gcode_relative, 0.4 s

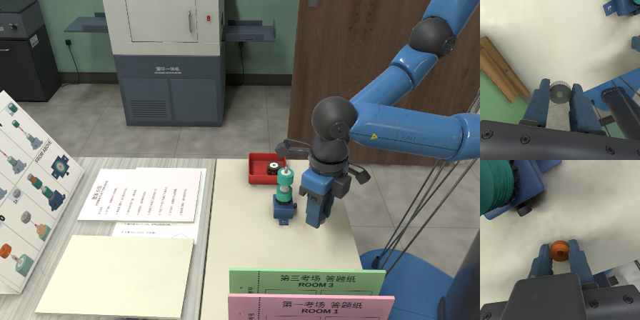R 371 119 14, 0 0 -100, 1 -100 0, 26. L 367 321 172, 0 0 -100, -38 -92 0, 29. Base. Camera 343 928 746, 24 -77 -60, -95 -30 0

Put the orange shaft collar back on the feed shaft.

T1 G91 G1 X2.8 Y1.1 Z29.1 A0.0 B0.0 C0.0 S0.0
T2 G91 G1 X0.0 Y0.0 Z0.0 A0.0 B0.0 C0.0 S0.0
